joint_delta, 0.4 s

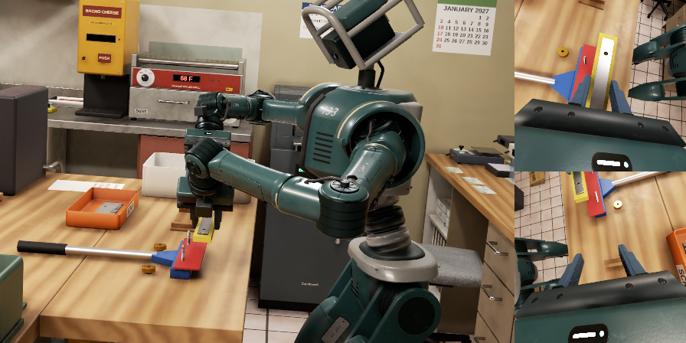R joints 81 67 -77 129 -75 57 -23, 371 -120 137, 10 65 -75, 99 -16 -1, 64. L joints 61 62 -60 114 -68 74 -54, 388 155 94, -11 -64 -76, -99 17 1, 35. Torso joints 385. Base. Camera 565 1830 518, -16 -97 -18, -99 15 7

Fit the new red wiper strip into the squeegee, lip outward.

R500499500500500500501500 L501497499503498498505490 B500500500
